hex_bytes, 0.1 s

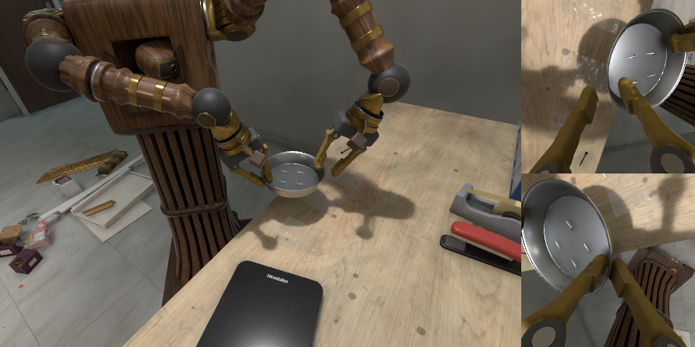R -19 403 502, 40 91 13, -87 42 -27, 4. L 130 386 517, -44 90 4, -89 -45 5, 28. Camera 499, -4 61 79, 100 6 0

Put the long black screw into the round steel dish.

800800800800800800FFF74E7D77EF85D79F897B84
